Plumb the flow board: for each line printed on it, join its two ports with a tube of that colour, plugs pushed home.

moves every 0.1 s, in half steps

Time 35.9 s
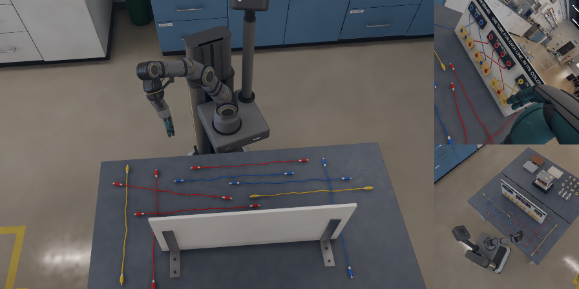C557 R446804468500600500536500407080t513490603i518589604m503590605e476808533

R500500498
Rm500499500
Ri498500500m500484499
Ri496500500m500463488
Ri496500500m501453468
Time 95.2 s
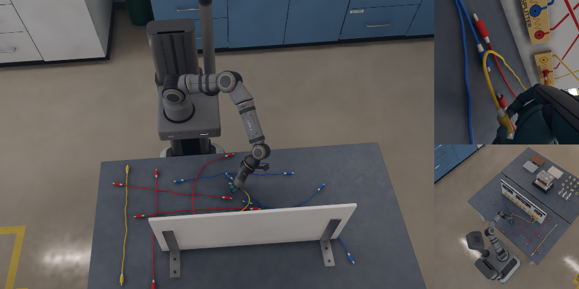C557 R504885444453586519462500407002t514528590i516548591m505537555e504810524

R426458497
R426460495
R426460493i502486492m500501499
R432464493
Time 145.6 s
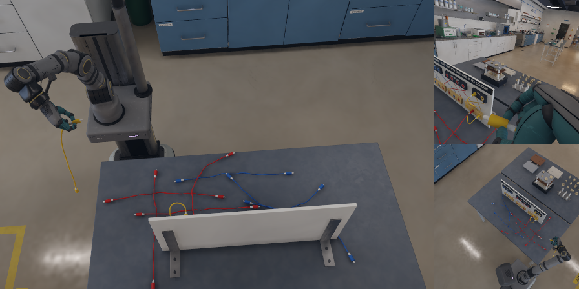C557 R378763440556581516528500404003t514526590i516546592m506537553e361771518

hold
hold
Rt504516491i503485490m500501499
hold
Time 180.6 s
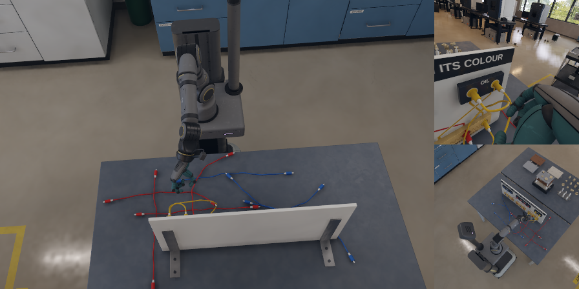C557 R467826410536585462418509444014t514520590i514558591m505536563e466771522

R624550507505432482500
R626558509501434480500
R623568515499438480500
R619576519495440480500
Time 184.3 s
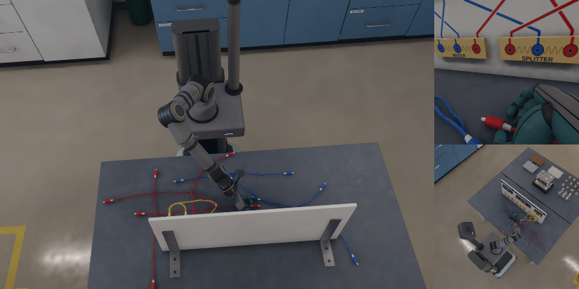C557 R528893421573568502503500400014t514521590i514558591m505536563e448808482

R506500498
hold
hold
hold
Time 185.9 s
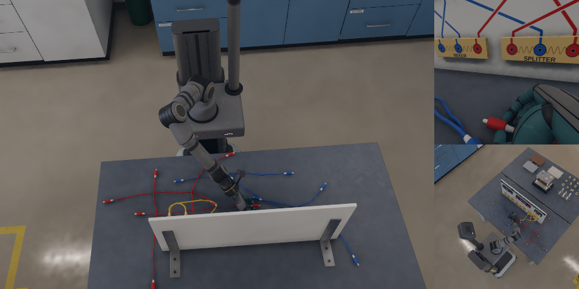C557 R529893421573568502503500400006t514522590i516545592m505536562e449808482

Rt501513495i502490492m500500497
Rt501510497i502491495
R498496500t501507497i502492496m500500497
R498484500t501509496i502490494
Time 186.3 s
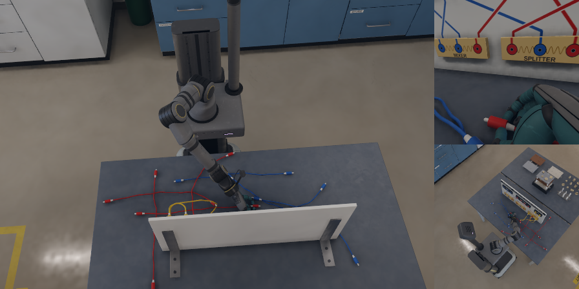C557 R529893421573568502503500400004t515525591i517546592m505537561e449808482

R498468500t501507497i501491496
R500444500i499491495m500500497
R500430500
R500442500t500508496
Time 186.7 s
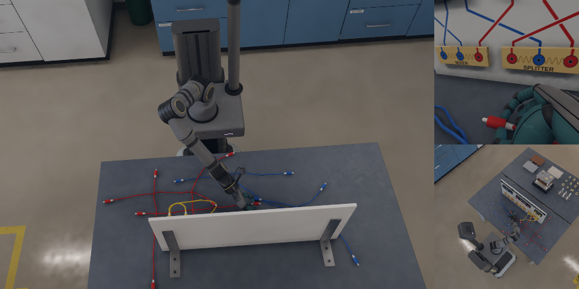C557 R529886421573568502503500400004t515525591i518546593m505538559e449803484

R500464502
hold
hold
hold
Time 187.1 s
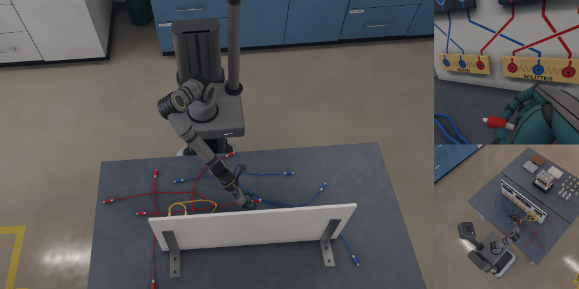C557 R529882421573568502503500400004t515525591i517546593m505538559e449800486

hold
R526492503498500500500
R554482510494500498500
R591470516486500499500
R613460523478500499500
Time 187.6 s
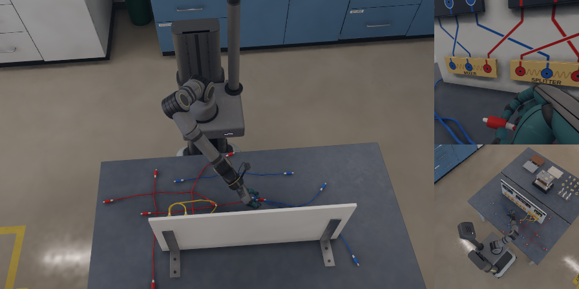C557 R536880422574568500503497400004t515525591i517546593m505538559e455797486

R627450529474500497500m500500497
R631442532472502497500
R632432534472502497500
R626422535472502497500m500500498
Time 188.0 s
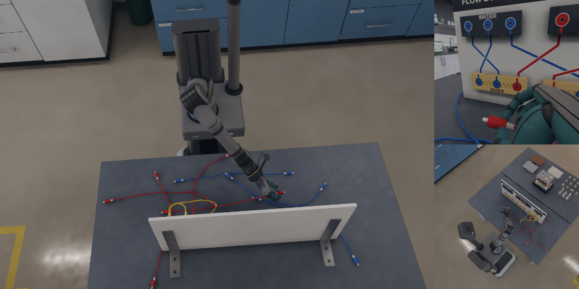C557 R556871427574566490502483402004t514525591i517546593m505538556e473791487

R620414537474500497500
R614406539476500497500m500500498
R606396542478500497500
R598388540478500497500
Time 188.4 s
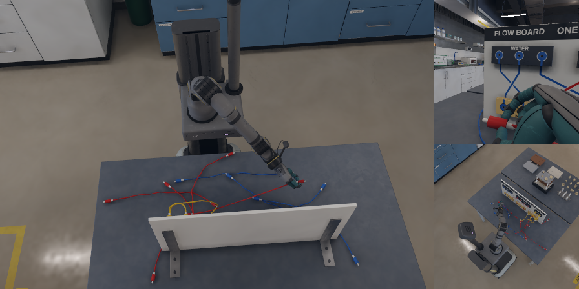C557 R575857432575563481502469405004t514526591i517546593m505538554e485786494

R586380538480500499500m500500498
R578374537482500499500
R564366537484500499500
R551362534486500497500
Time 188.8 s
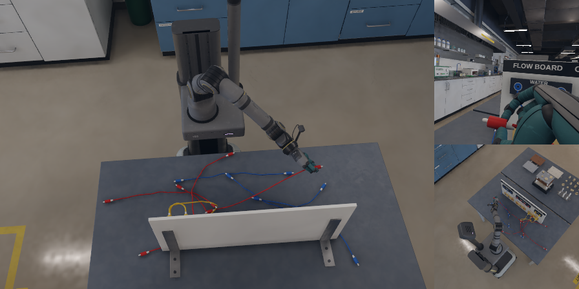C557 R588838438575561475502460408004t514526591i517546593m505538553e491781503

R537354530488500497500
R523352527490500496500
R509348524492506494500
R499348524494516490500
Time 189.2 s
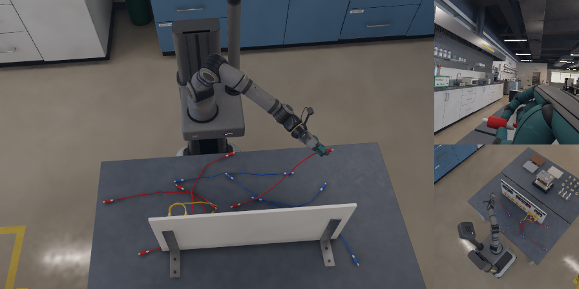C557 R593815442576558470500454411004t514526591i517546593m505538553e490776513

R489348520495526486500
R483350521497534482500
R477354519501538480500
R475360517503538480500
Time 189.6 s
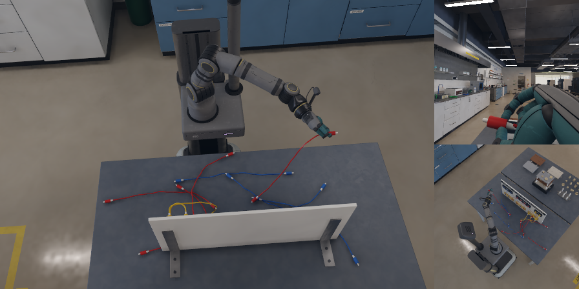C557 R592791445575550457482453414004t514526591i517546593m505538552e489773521

R475376513505534482500t501508497i500489494
R474402509505530484500t502510496i501488493
R468456497505528486500t502511495i501487492
R459510488505530484500t502513493i502485490
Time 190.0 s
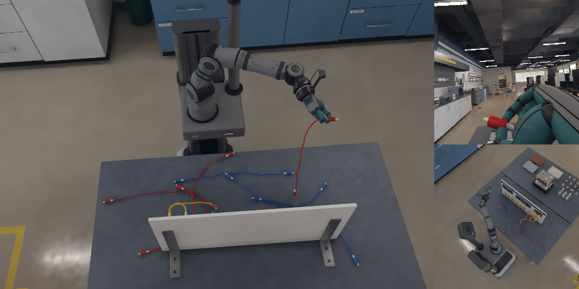C557 R588774447571545445463458417004t514525591i515546593m505538552e490773522

R445558474507534484500t502515492i504484489
R430586465511538482500t502516491i504483488
R416602459513540481500t501512494i503487491
R410608458513540481500t501513494i503486491
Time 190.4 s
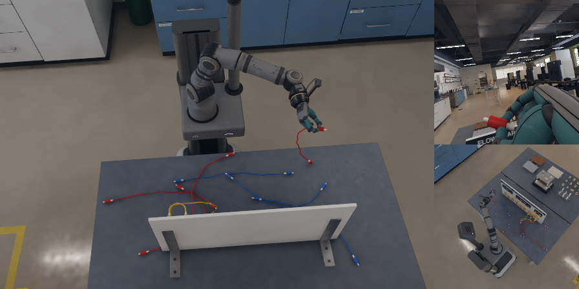C557 R578785442563541435444466424004t514526591i515546593m505538552e489772522

R406610458513540483500t501514492i503484489
R406610458513538485500t502516492i504483488
R404610456515538487500
R404610456518536489500
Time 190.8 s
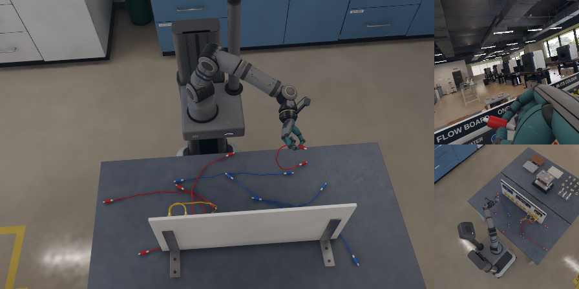C557 R563802435552541425427477436004t514526591i516546593m505538552e489773521

R406610454518536489500
R406610454518536489500
R406610452518536491500t501512494i503486491
R406610452518534491500t500507496i502490494
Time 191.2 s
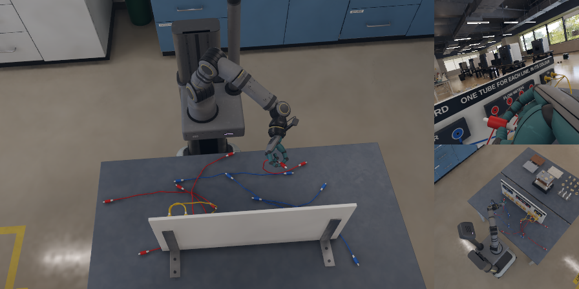C557 R548820428540546420415487450004t514526591i515546593m505538552e489774517

R406608452518534493500
R408608450518536493500
R410608448520536495500
R410608446520536495500
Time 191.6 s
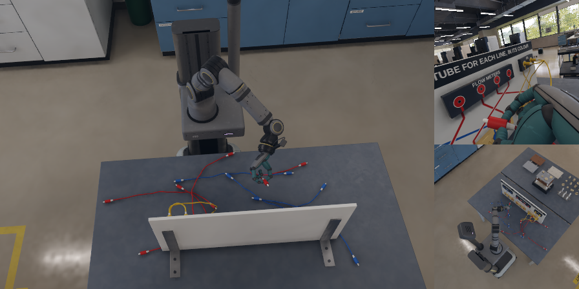C557 R533838420526552419406495466004t514526591i516546593m505538552e491778509

R411606442522538495500
R413606440522538497500
R415606436522538497500
R421602435522534499500
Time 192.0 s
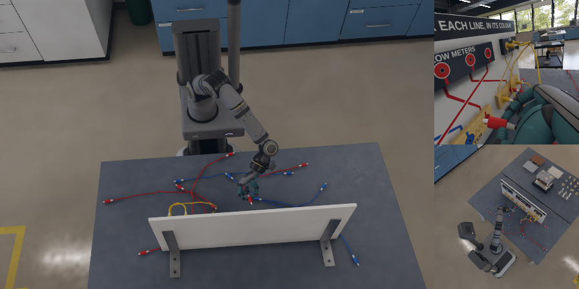C557 R519855410511561422401499486004t513526591i516546593m505538552e493786498

R442574452516524499500
hold
R486514491
hold
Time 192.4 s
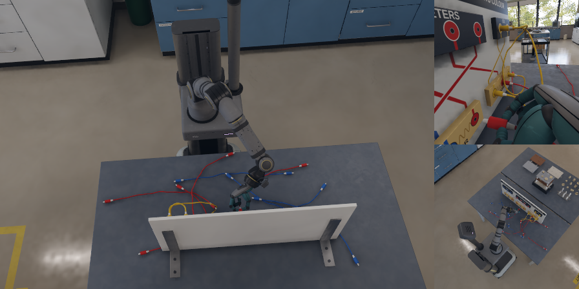C557 R512865405503566425400500496004t513526591i516546593m505538552e494792491

R498500498
hold
R496504496
R481526477504500500500
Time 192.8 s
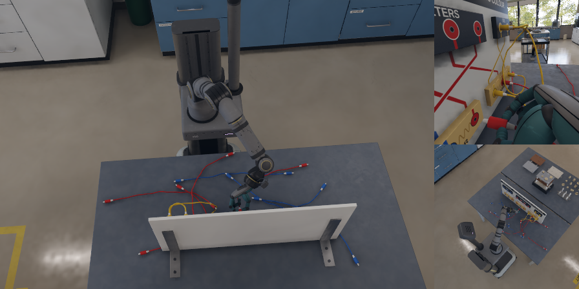C557 R512865404503566425400500496004t513526591i516546593m505538552e494793491

R464552455
R458564446
R460560448502500500500
R475540465t500509496i501489493
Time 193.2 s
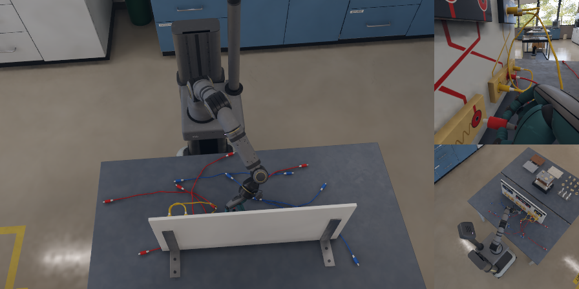C557 R506874396503568427400500497004t513526591i516546593m505538552e493799486

Rt500508497i501490494
Rt500507497
R496500498500500500500
hold
hold
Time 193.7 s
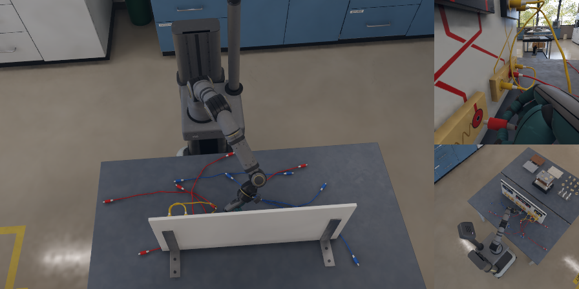C557 R505876395503568427400500497004t512525591i516546593m505538552e493801484

R500496494502510500500
R501496488502518500500
R503496486502518500500
R501498486
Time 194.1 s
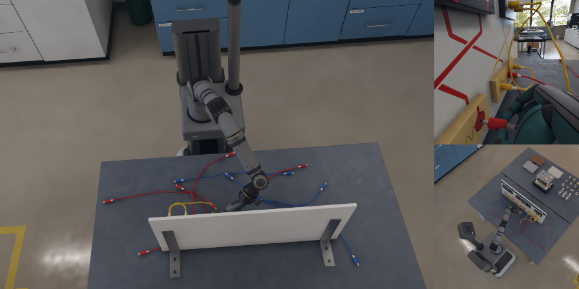C557 R505876393498569427400500503004t512525591i516546593m505538552e494804483

R499498488
R500498490498504500500
R500500492
Rt503509496i502489493
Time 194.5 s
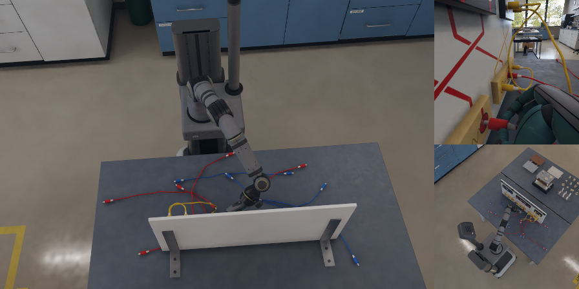C557 R505876392495568427400500506004t512526591i516546593m505538552e495807482

Rt503510495i502487492
Rt503512494i503486491
Rt503513493i503485490
Rt504515492i504484488
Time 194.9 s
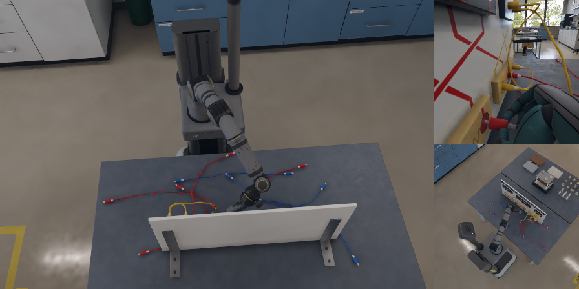C557 R505876392495568427400500507004t512526591i515546593m505538552e495807482

Rt504519489i504480485
R500498492498502500500t506527481i507474475m500500501
R502498490496504500500t507529478i508473472
R501498488494506498500t507530477i507472471
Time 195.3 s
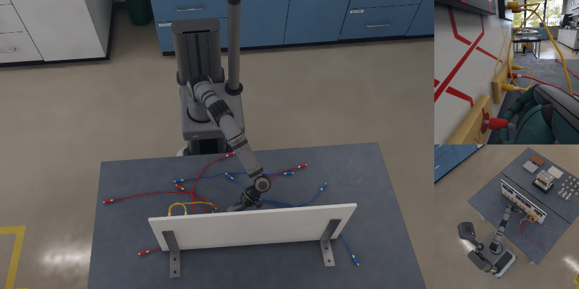C557 R505876392494568427400500508003t511526591i515546593m505538553e495808482

R501500484492506498500
R501500482492508498500t508529477i508471470m500500499
R501498482492506500500
R501500484494504500500
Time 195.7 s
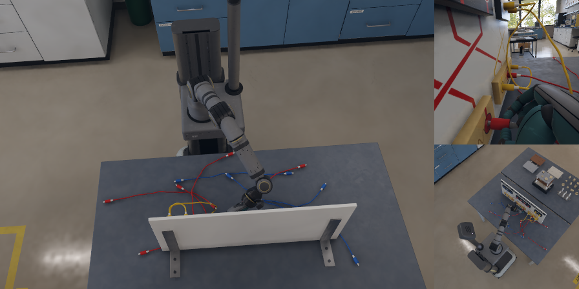C557 R506876391492565424401501511002t509529590i515548593m505538553e497810481

hold
hold
R499498486
hold
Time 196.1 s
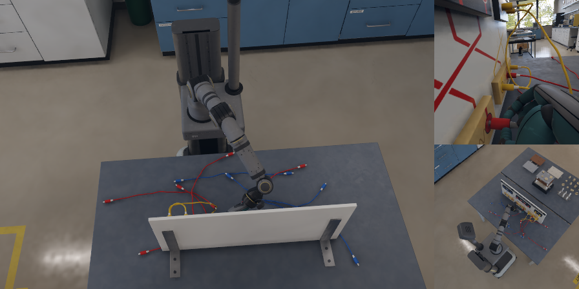C557 R506876391491564424401501512002t509529590i515548593m505538552e497811481

hold
R497498484498502500500
R497498482496504500500
R499498480
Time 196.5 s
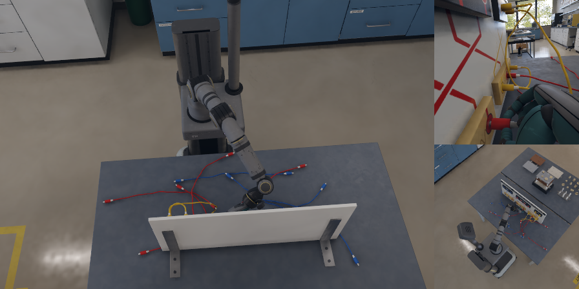C557 R506875390490563423401501514001t508529589i515548592m505538552e498811481

R499500478498504500500
R501498476
R503496474498502500500
hold
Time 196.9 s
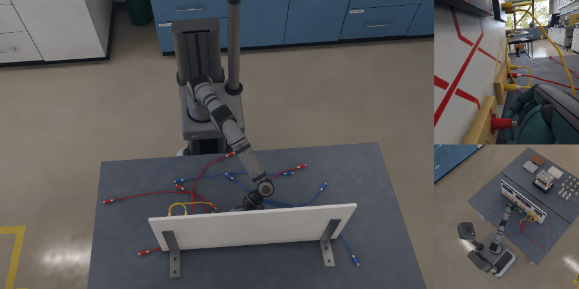C557 R506876389488563423401501516001t507530589i516548592m505539552e498814480

hold
hold
hold
R500498496498492498500
R496500506500486498500t512527480i508471473
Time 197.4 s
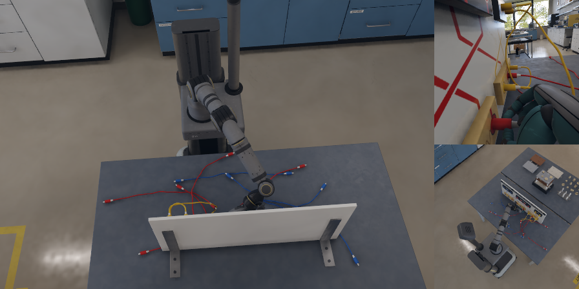C557 R506876389488562423401501515001t507530589i515548592m505539552e498814480

R496500508500486500500t510520487i505477482m500498503
R496500508t508504497i501495495m500498507
Rt506493501i499510499m500500507
Rt506490502i498512499m500500509
